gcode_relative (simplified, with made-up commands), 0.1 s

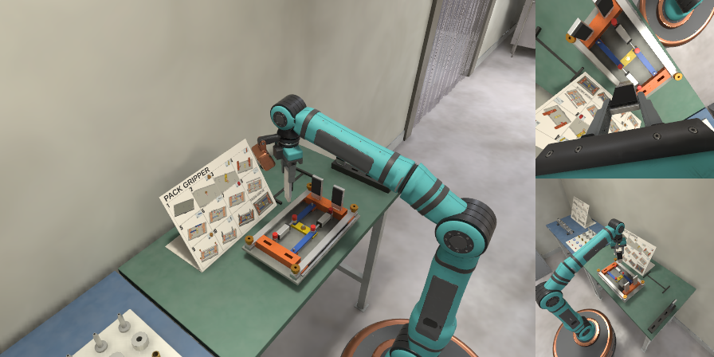R 587 31 315, 0 0 -100, -87 50 0, 44. Base. Camera -21 850 1130, 50 -59 -63, -77 -63 -2

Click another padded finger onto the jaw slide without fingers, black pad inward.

G91 G1 X-0.1 Y22.3 Z-9.5 A-0.4 B0.3 C5.4 S29.6
